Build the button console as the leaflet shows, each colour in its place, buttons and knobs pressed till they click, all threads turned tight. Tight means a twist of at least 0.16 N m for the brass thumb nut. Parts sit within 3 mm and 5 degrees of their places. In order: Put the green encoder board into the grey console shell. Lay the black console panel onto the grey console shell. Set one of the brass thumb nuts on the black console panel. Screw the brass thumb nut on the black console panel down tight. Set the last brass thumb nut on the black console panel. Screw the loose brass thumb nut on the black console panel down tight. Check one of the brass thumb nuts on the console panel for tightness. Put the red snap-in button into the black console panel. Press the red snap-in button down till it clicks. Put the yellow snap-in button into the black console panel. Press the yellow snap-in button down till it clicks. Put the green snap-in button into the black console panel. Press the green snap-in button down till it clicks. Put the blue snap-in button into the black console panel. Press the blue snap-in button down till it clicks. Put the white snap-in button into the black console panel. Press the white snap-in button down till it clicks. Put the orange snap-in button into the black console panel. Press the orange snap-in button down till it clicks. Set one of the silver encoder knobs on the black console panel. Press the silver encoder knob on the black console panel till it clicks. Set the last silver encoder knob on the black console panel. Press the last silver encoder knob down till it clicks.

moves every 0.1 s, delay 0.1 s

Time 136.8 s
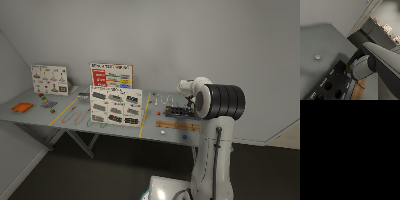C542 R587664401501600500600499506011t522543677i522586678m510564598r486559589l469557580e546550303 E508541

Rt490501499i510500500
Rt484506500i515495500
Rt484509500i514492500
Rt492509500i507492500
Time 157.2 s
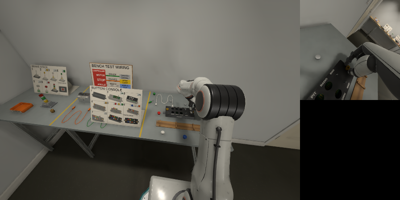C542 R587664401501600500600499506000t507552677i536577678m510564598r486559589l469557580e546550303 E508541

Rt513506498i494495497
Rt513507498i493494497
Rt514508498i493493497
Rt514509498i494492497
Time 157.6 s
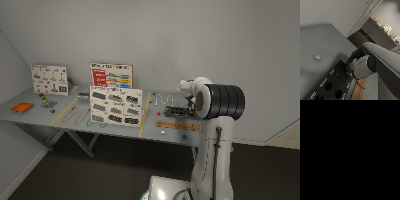C542 R587664401501600500600499506003t511548677i529581678m510564598r486559589l469557580e546550303 E508541

Rt514511497i496491497
Ri498491497
Rt508508498i499494498
Rt507500499i499502499
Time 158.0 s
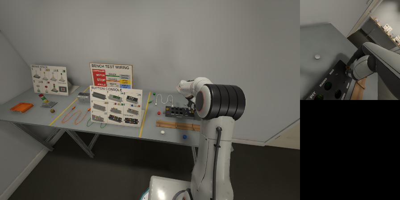C542 R587664401501600500600499506007t517546677i523583678m510564598r486559589l469557580e546550303 E508541

Rt506495500i499506500
hold
hold
Rt499499500i500501500
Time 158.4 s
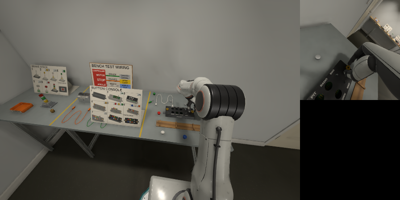C542 R587664401501600500600499506014t523541677i522588678m510564598r486559589l469557580e546550303 E508541

Ri501501500
Rt500501500i500501500
Rt499501500m499499504r500499502l500499501
Ri499502500m499498506r499500503l501498504
Rm499498506l501498504
Rt499498500i499503500m500500503r500500503l501500502
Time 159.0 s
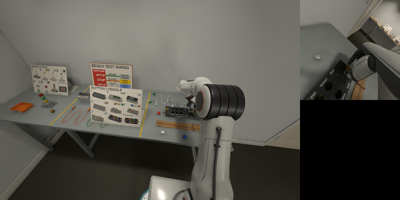C542 R587664401501600500600499506013t522542677i522590678m509562603r486558591l469556583e546550303 E508541

Rt500498500m500500502r500499502l500500501
R500496499
R500493499r500499501
R500487499
R500481499
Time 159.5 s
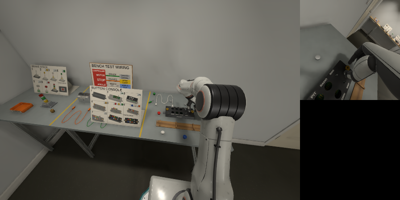C542 R587663401501600500600499506016t521540677i522593678m509562605r486558593l469555584e546550302 E508541

R500482499
R500491499
hold
hold
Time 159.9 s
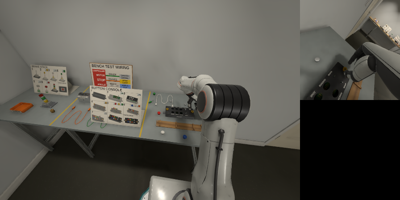C542 R586657401501600500600499506016t521540677i521593678m509562605r486557594l469555584e545549300 E508541

hold
Ri500501500
Rt500494502i501509502m499500506
Rt499477503i502524503m498507531
Rt500459501i505539501m496539561
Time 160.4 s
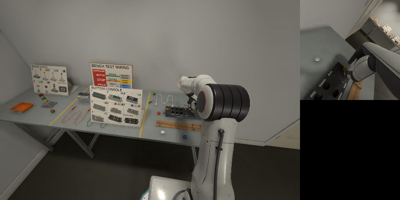C542 R586657401501600500600499506019t521539677i522595679m509561607r486557594l469555584e545549300 E508541

Rt500454497i510542497m499575561
Rt501467495i505530495m502570536
Ri506515497m503548510
Rm502521501
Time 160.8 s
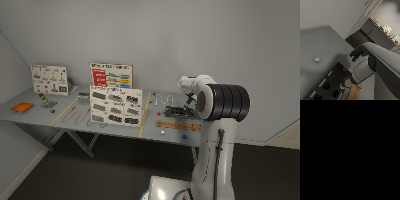C542 R586657401501600500600499506125t521489677i530643678m507629677r486557594l469555584e545549300 E508541

Ri503501500
Rm500503499
hold
hold
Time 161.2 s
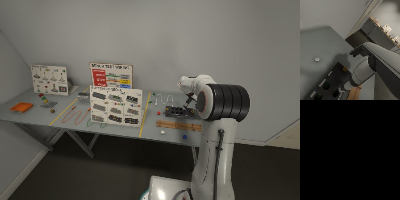C542 R586657401501600500600499506136t522484675i533647678m509649678r486557594l469555584e545549300 E508541

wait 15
R500499499500496501500t500509502i500499500m500497500
R500500499500491501500t500514502i500493500m500492500
R500500498500487500500t500517501i500490500m500487500
R499500498500485500500t500513500m500487500
